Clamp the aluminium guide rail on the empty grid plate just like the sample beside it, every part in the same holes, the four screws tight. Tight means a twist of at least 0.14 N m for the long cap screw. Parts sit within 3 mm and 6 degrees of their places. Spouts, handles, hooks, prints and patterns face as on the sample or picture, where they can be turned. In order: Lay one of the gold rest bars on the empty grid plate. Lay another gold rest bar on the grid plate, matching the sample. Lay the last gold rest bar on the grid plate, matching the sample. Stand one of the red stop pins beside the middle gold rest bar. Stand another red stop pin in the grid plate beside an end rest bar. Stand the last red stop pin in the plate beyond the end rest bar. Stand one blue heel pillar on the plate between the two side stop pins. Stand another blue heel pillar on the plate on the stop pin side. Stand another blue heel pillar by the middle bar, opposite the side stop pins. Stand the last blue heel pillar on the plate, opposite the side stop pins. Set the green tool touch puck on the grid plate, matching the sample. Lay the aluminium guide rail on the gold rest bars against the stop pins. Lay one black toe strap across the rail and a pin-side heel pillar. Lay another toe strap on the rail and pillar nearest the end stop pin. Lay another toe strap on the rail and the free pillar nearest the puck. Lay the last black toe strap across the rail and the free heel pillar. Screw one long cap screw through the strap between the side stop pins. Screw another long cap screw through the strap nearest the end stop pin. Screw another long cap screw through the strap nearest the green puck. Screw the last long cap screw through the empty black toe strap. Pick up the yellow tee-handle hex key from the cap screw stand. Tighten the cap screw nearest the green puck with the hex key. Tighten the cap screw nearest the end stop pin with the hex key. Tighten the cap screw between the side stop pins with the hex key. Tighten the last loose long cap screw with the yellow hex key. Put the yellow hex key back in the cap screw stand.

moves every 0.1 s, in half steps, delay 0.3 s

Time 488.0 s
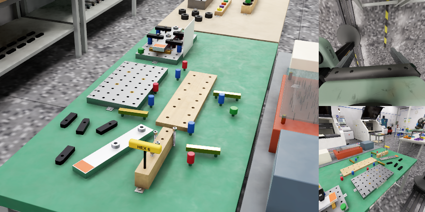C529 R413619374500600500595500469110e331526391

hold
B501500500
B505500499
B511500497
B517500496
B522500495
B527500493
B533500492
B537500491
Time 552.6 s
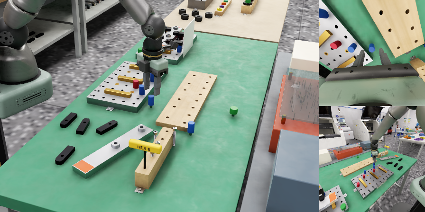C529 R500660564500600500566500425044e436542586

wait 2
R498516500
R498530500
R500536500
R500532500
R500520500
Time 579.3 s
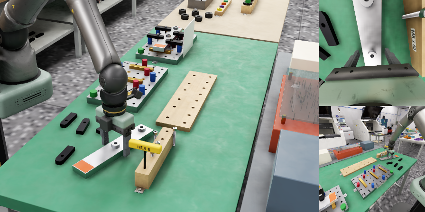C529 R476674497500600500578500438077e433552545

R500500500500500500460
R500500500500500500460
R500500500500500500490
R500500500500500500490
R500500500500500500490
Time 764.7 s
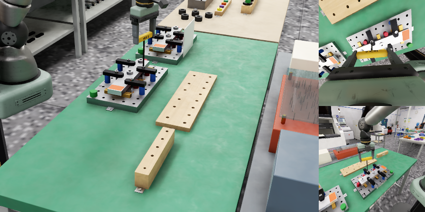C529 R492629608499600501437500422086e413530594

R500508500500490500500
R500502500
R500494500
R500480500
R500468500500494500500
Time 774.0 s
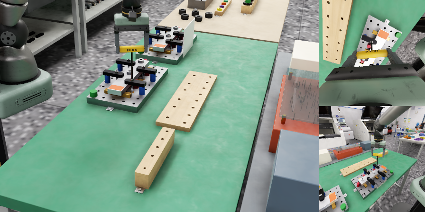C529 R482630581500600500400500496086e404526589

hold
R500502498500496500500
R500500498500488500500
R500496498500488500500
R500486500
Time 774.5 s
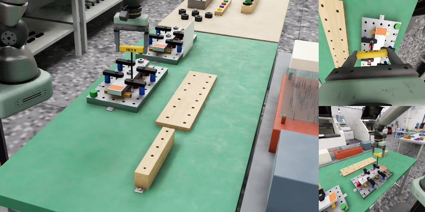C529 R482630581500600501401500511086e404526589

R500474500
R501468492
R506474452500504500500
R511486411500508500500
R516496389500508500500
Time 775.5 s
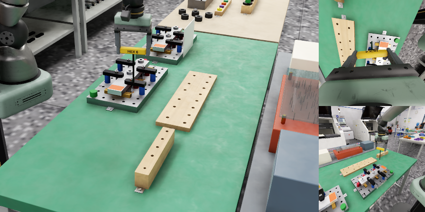C529 R486624554500600501401500512086e411529583

R517508381500508500500
R515506381500508500500
R515506381498508498500
R516506383498508498500e543544433
R516506383500508500500
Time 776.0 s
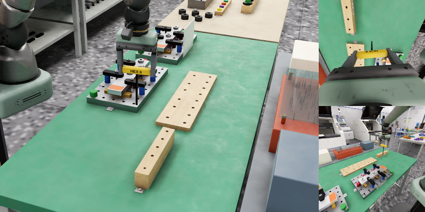C529 R491626521499600501402499519086e426537572

R517506381500508500500
R517508381498508500500
R516508383498508500500
R516512387498508498500
R515516397500506498500
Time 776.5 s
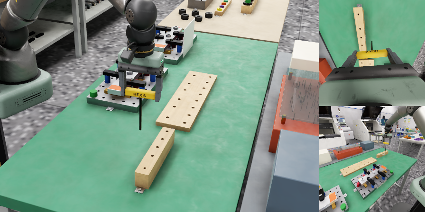C529 R495628487500600501404499527086e438553551

R510522435
R505528476498502500500
R502518500
R502510502
R500504500
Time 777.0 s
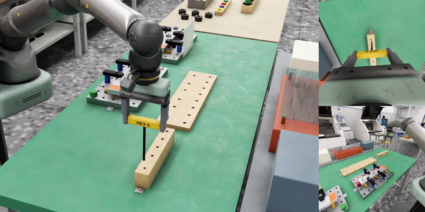C529 R498633463500600501405499532086e442573533

hold
hold
R500504500
R500510500500498498500
R500512502
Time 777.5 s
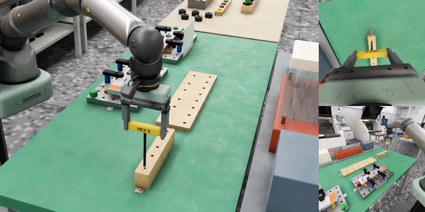C529 R498635463500600500405500532086e442572534

R500508500
R500508500
R500510500
hold
hold
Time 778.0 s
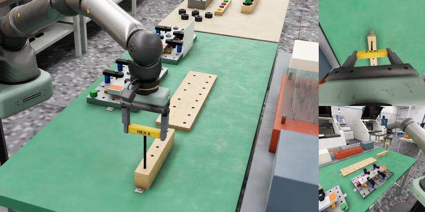C529 R498638463501600500405500531086e442572534

hold
R500512500
R500526500
R500536500
R500536500
R500534500
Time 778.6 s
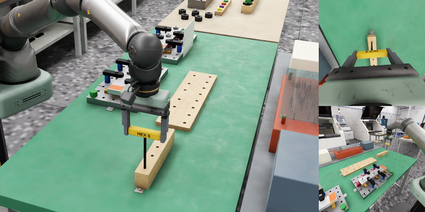C529 R498640463501600500405500531086e443573534

R500528500
R500516500
hold
hold
R500502500502500500524
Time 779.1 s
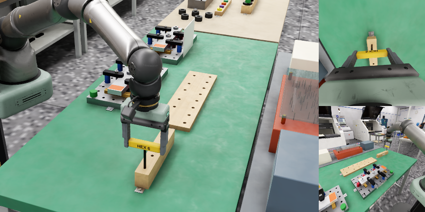C529 R498649463501600500405500531086e444575534

hold
hold
R500500500
R500490500
R500470500
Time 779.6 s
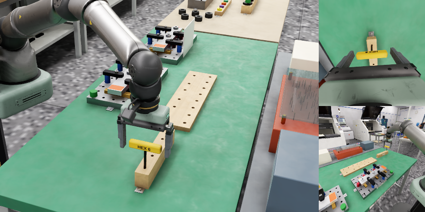C529 R498649463501600501405500531110e444575533

R500444500
R500426498
R482426516
R452442548
R439456567
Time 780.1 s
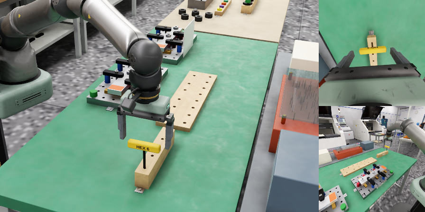C529 R499638463501600501405500531110e443573533

R451470552
R470482529
R486492512
hold
hold
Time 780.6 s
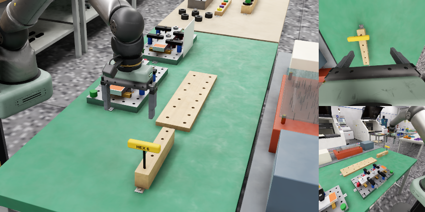C529 R486627475501600501405500531110e434552547

hold
hold
hold
hold
hold
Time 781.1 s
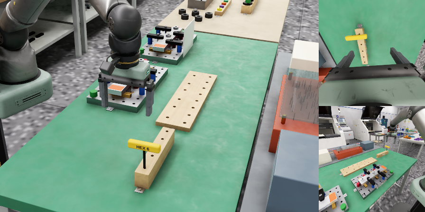C529 R486627476501600501405500531110e434552548

hold
hold
hold
hold
hold
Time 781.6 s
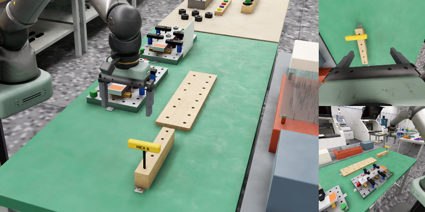C529 R486627476501600501405500531110e434552548

done
